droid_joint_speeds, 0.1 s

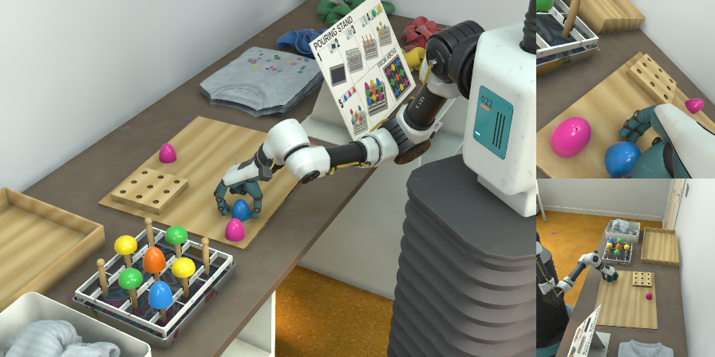R joints -9 30 118 0 -82 55, 384 -404 23, 0 1 -100, 74 -68 0, 52, tips 14 14 124, 24 81 126, 6 80 125, -10 40 66, -21 39 60. Torso joints 340. Base. Camera 921 855 1025, -36 -75 -56, -90 43 0

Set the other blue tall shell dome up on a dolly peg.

[0.00, 0.00, 0.00, 0.00, 0.00, 0.00, 0.53, 0.009, 0.049, 0.000, 0.000, -0.049, 0.000, 0.000, -0.058, -0.001, 0.000, 0.000, 0.000, 0.000, 0.000, 0.000, 0.000, 0.000, 0.000, 0.00]
